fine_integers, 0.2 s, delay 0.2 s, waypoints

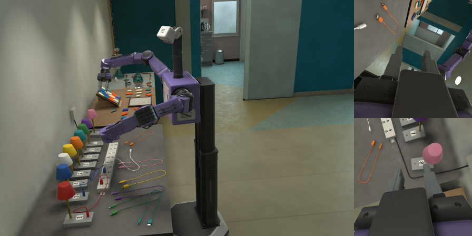R 534 -470 1152, 19 62 -77, 97 -24 5, 40. L 446 24 1023, -25 -93 -27, 7 -30 95, 40. Base. Camera 385 1820 1757, -16 -92 -36, -98 19 -4
53415,-46951,115217,-20589,-16463,-7928,3974,44638,2418,102284,18513,-1028,-2819,3973,0,0,0

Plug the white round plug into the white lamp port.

53407,-46965,115153,-20487,-16503,-7848,3973,42404,-351,101752,18415,1264,-3824,3973,19,-1,1
